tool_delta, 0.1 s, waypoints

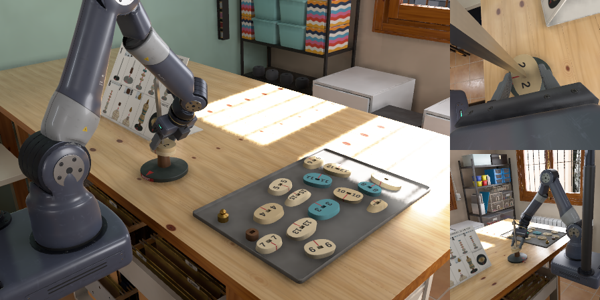R -192 550 1231, -46 77 45, 70 0 72, 58. Base. Camera 647, -1 43 90, 100 3 0

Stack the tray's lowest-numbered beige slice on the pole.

R500500500500500500515 B500500500
